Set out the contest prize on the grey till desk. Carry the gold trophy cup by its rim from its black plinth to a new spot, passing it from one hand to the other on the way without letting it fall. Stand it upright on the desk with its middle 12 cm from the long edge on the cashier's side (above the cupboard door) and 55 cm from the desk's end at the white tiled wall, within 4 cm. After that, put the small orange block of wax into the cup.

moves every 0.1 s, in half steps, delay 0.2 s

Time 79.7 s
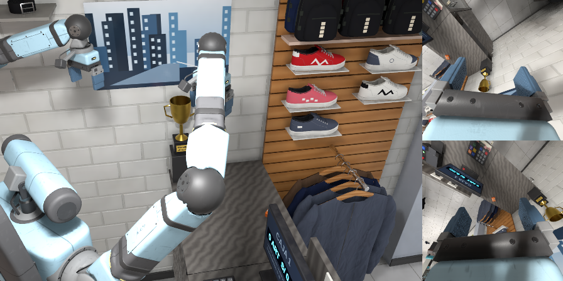C533 R502636497500600500417500556094e497636408 L402638541500600500417500555094e308626538

hold
E490498
E466494
E433489
E401484
E380481
E375480
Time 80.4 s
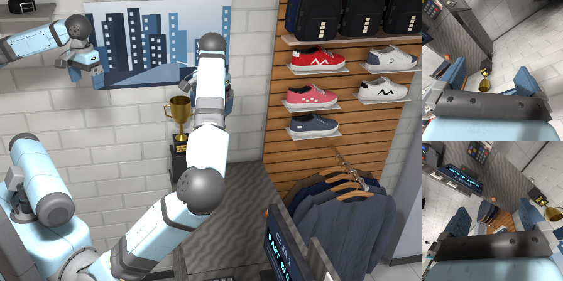C533 R502636497500600500417500556094e497636408 L402638541500600500417500555094e308626538

E386482
E413486
E448491
hold
hold
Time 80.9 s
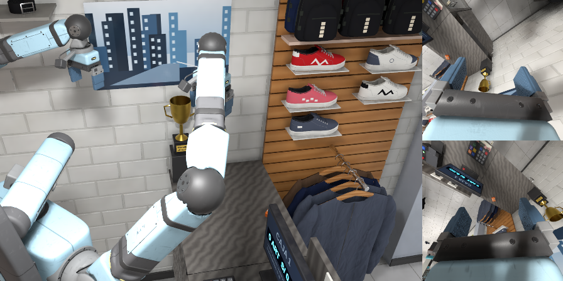C533 R502636497500600500417500556094e497636408 L402638541500600500417500555094e308626538

hold
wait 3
E503501
E520504
E550508
E584514
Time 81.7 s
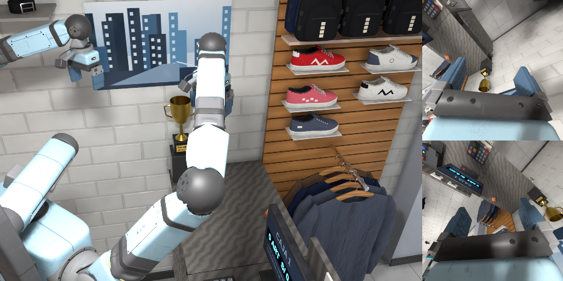C533 R502636497500600500417500556094e497636408 L402638541500600500417500555094e308626538

E611518
E624520
E621520
E602517
E570511
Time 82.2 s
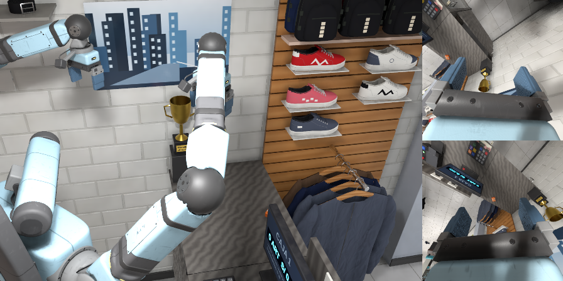C533 R502636497500600500417500556094e497636408 L402638541500600500417500555094e308626538

hold
hold
hold
hold
hold
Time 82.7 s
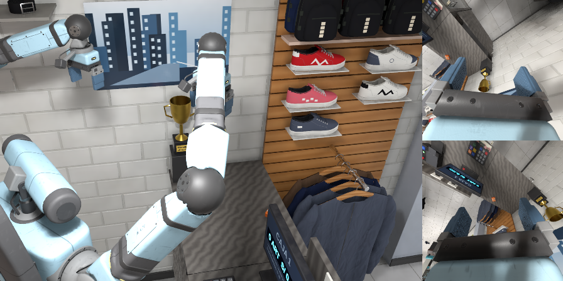C533 R502636497500600500417500556094e497636408 L402638541500600500417500555094e308626538

hold
L501502501500500500460
R501506496500504500500 L511510515504504498460e508510521
R504512490500508500500 L523520534507506495460e518522540
R508520488500512500500 L540534557511510494460e524524542
R509526484500516500500 L554546575514514491480e529522536
R510530477500520500500 L563554582516518490500e532524536
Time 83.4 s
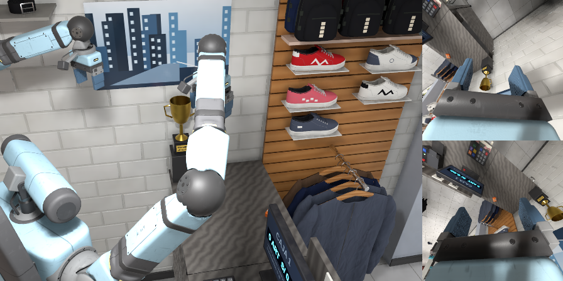C533 R503638495500600500420500560094e498636405 L407642549503600505420500559042e312630545

R512534471500524500500 L568558589518520489500e535526539
R514540467500528500500 L570558593518520486500e535530539
R515548465500530500500 L570558596519520485500e535534539
R513550464500532500500 L571558595519520485500e537536540
R515548462500534500500 L571558592516520485500e537538540
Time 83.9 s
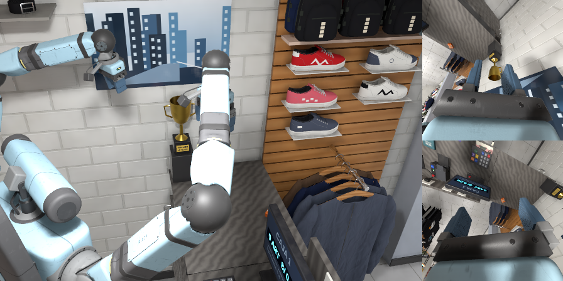C533 R506649487501600500437500578094e501640394 L426658573517597519431498573040e322638556

R516548461499534501500 L570558593515520484500e537542540
R515550462499532501500 L570558593516520482500e538546539
R515550462500532500500 L572558593516520482500e541550539
R515550462500532500500 L572558593516520482500e543556538
R515548462500532500500 L571558592514520481500e543560538
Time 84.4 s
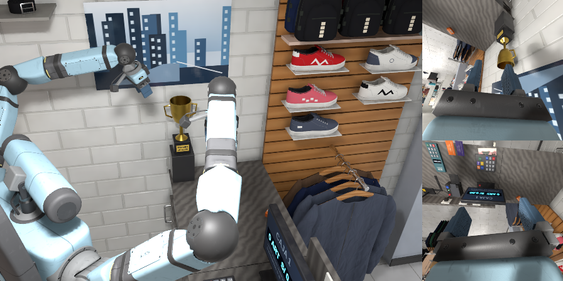C533 R510663476500600500465500594094e504647381 L446674599535590527446496584040e333650566

R515546465500532500500 L571556592513520479500e546566535
R512542468500528500500 L571556592513520479500e552572532
R511536472500524500500 L571556589513520479500e557576529
R509530478500520500500 L566552582512520481500e558576522
R507524483500516500500 L557546574509518484500e560574513
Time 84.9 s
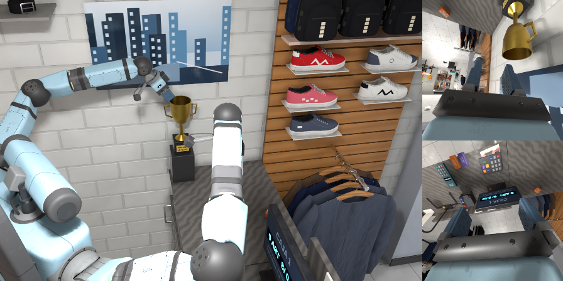C533 R513674467500600500491500600094e506655370 L464689621554580528461494592040e348669576

R505518486500512500500 L543534557506512487500e553560504
R504512490500508500500 L529522536505508488500
R501506493 L514508518
hold
hold
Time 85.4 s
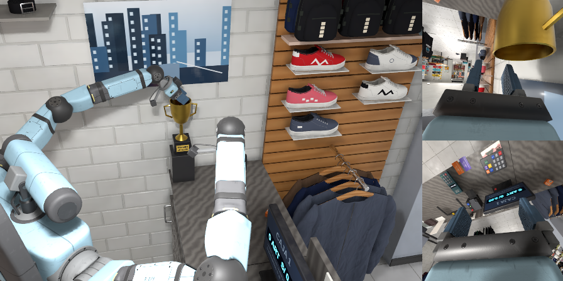C533 R515680464500600500503500600094e507659367 L476699637566571524472493596040e360683577

hold
hold
R501500499
R501500496
R504500493500502500500
R506502487e496504489
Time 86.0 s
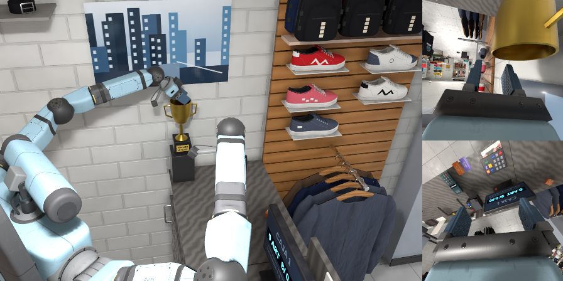C533 R515680463500600500503500600094e507659366 L476698637566570525472493596040e360683577

R507504483501502501500e496506483
R507504480501502501500e497512479
R510506477503502500500e497516476
R511508472504504501500e497520473
R511510470e497522470
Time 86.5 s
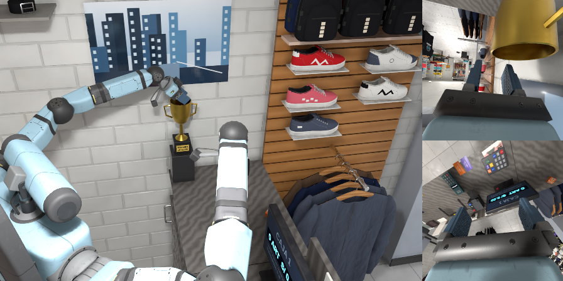C533 R517681458500600502505498600094e506662361 L476698637567570525472493596040e360683577

R511512467503502503500e497524470
R511514467503504503500e498530469
R511516467503504503500e499534467
R511520467504502504500e499536467
R509522468506500502500e499540467
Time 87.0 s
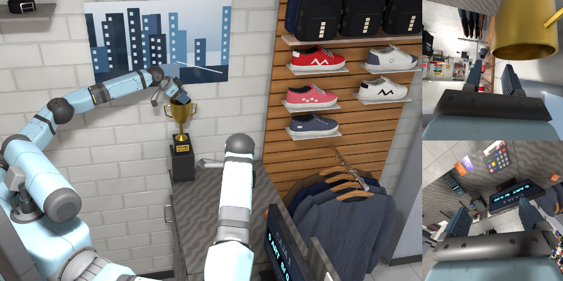C533 R520685449498600506509495599094e506670353 L476698637567570525472493596040e360683577

R508524470506500502500e502544470
R507526471504498504500e504546474
R504530474504498504500e506550476
R502532480504496504500e507552480
R498532485506494505500e509552487
